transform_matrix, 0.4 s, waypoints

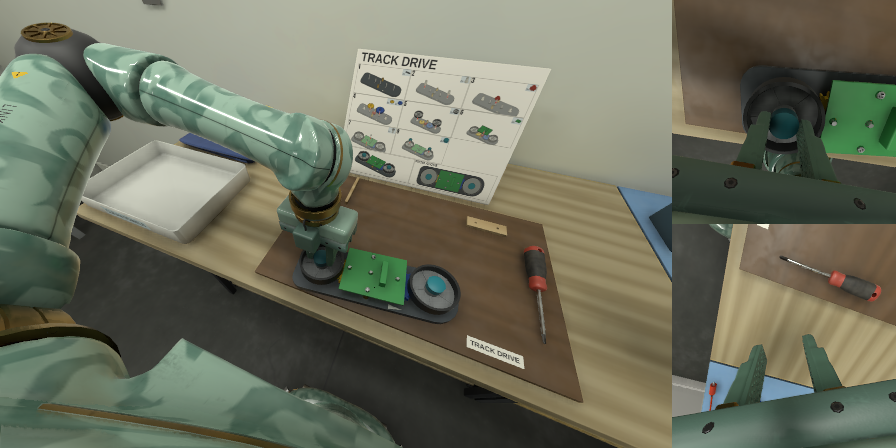R 409 -350 190, 0 0 -100, 85 53 1, 39. L 366 130 69, -1 -1 -100, -5 -100 1, 29. Base. Camera 176 27 425, 59 23 -78, 36 -93 0
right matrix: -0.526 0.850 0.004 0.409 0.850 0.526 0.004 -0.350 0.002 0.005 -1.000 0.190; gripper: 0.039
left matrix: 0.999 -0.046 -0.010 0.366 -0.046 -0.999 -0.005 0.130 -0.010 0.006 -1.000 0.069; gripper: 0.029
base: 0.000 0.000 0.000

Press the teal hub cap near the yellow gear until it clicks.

right matrix: -0.526 0.850 0.003 0.410 0.850 0.526 0.004 -0.350 0.002 0.005 -1.000 0.189
left matrix: 0.999 -0.046 -0.015 0.365 -0.046 -0.999 -0.006 0.131 -0.015 0.007 -1.000 0.045; gripper: 0.000
